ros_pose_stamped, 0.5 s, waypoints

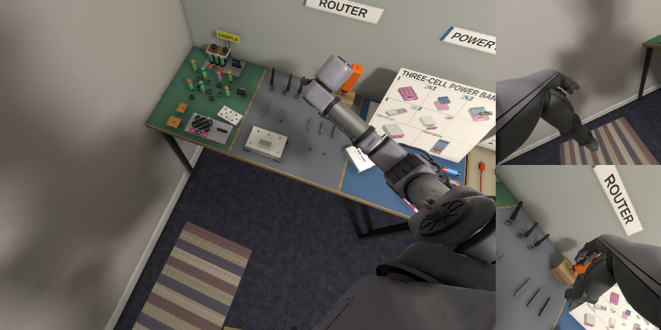R 426 -614 234, -19 -20 -96, 59 -81 5, 58, tips 15 10 124, 24 83 125, 5 83 125, -14 84 122, -36 84 109. L 195 293 218, 22 -20 -95, -89 -45 -11, 96, tips 15 12 123, 26 -105 124, 5 -106 125, -16 -106 122, -40 -102 103. Base. Camera 202 -37 909, 27 -24 -93, -66 -75 0
right_pose: {position: {x: 0.4263, y: -0.6142, z: 0.2340}, orientation: {x: 0.943, y: 0.303, z: -0.121, w: 0.068}}
right_gripper: {position: 0.0580}
right_thumb: {thumb_x: 0.0150, thumb_y: 0.0105, thumb_z: 0.1243}
right_index: {index_x: 0.0238, index_y: 0.0835, index_z: 0.1253}
right_middle: {middle_x: 0.0050, middle_y: 0.0835, middle_z: 0.1250}
right_ring: {ring_x: -0.0141, ring_y: 0.0838, ring_z: 0.1218}
right_little: {little_x: -0.0359, little_y: 0.0843, little_z: 0.1095}
left_pose: {position: {x: 0.1954, y: 0.2930, z: 0.2177}, orientation: {x: 0.838, y: -0.525, z: 0.148, w: 0.028}}
left_gripper: {position: 0.0960}
left_thumb: {thumb_x: 0.0150, thumb_y: 0.0120, thumb_z: 0.1231}
left_index: {index_x: 0.0259, index_y: -0.1054, index_z: 0.1244}
left_middle: {middle_x: 0.0050, middle_y: -0.1062, middle_z: 0.1253}
left_ring: {ring_x: -0.0161, ring_y: -0.1063, ring_z: 0.1217}
left_little: {little_x: -0.0397, little_y: -0.1020, little_z: 0.1032}
base: {forward: 0.0000, left: 0.0000, turn_left: 0.000}

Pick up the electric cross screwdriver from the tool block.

right_pose: {position: {x: 0.4313, y: -0.7634, z: 0.2573}, orientation: {x: 0.973, y: 0.231, z: -0.001, w: 0.002}}
right_gripper: {position: 0.0574}
right_thumb: {thumb_x: 0.0148, thumb_y: 0.0102, thumb_z: 0.1243}
right_index: {index_x: 0.0239, index_y: 0.0827, index_z: 0.1252}
right_middle: {middle_x: 0.0050, middle_y: 0.0841, middle_z: 0.1255}
right_ring: {ring_x: -0.0144, ring_y: 0.0838, ring_z: 0.1218}
right_little: {little_x: -0.0359, little_y: 0.0844, little_z: 0.1096}
left_pose: {position: {x: 0.1955, y: 0.2929, z: 0.2176}, orientation: {x: 0.838, y: -0.525, z: 0.147, w: 0.027}}
base: {forward: 0.0003, left: -0.0001, turn_left: 0.000}
